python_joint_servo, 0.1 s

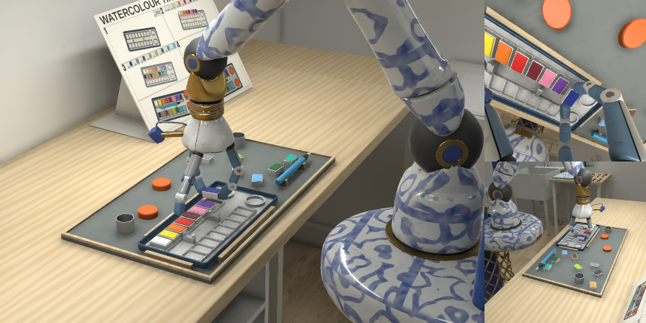R joints -25 25 -25 115 14 44 79, 467 26 47, 0 -1 -100, 4 -100 1, 92, tips 0 -112 126, 22 11 146, -22 12 146. Torso joints 527. Base. Camera -178 1164 716, 41 -81 -42, -89 -45 0
arm.servo_j([-0.428, 0.433, -0.432, 2.004, 0.250, 0.761, 1.379])
arm.gripper.move(0.092)
arm.move_thumb(0.000, -0.112, 0.126)
arm.move_index(0.022, 0.011, 0.146)
arm.move_middle(-0.022, 0.012, 0.146)
torso.move(0.527)
base.move(0.000, 0.000, 0.000)

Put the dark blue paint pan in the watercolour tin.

arm.servo_j([-0.430, 0.442, -0.437, 2.002, 0.259, 0.758, 1.402])
arm.gripper.move(0.077)
arm.move_index(0.014, 0.010, 0.144)
arm.move_middle(-0.015, 0.012, 0.143)
